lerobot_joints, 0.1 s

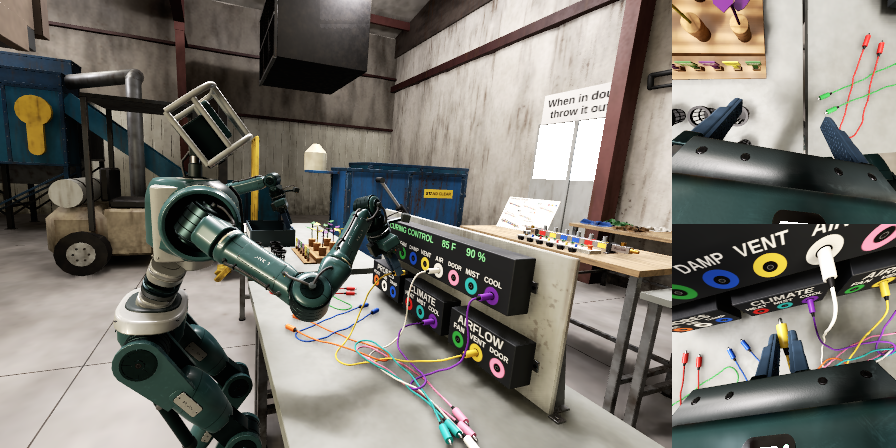R joints 56 38 -33 102 46 -102 35, 568 -261 199, 52 0 -86, -2 -100 -1, 13. L joints -30 89 48 121 92 -85 16, 396 386 223, 36 -9 -93, -25 -97 0, 110. Torso joints 334. Base. Camera 77 -1038 469, 35 92 -16, 94 -35 5
{"right_j1.pos": 56.3, "right_j2.pos": 38.3, "right_j3.pos": -32.5, "right_j4.pos": 101.9, "right_j5.pos": 45.7, "right_j6.pos": -101.9, "right_j7.pos": 34.5, "right_grip.pos": 12, "left_j1.pos": -29.6, "left_j2.pos": 88.7, "left_j3.pos": 47.9, "left_j4.pos": 121.2, "left_j5.pos": 92.3, "left_j6.pos": -85.2, "left_j7.pos": 16.2, "left_grip.pos": 100, "t1.pos": 334.3, "forward.pos": 0.0, "left.pos": 0.0, "turn_left.pos": 0.0}

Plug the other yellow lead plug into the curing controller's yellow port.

{"right_j1.pos": 61.8, "right_j2.pos": 35.9, "right_j3.pos": -33.0, "right_j4.pos": 95.8, "right_j5.pos": 45.6, "right_j6.pos": -102.7, "right_j7.pos": 31.8, "right_grip.pos": 0, "left_j1.pos": -29.6, "left_j2.pos": 88.8, "left_j3.pos": 47.9, "left_j4.pos": 121.2, "left_j5.pos": 92.3, "left_j6.pos": -85.2, "left_j7.pos": 16.2, "left_grip.pos": 100, "t1.pos": 334.3, "forward.pos": 0.0, "left.pos": 0.0, "turn_left.pos": 0.0}
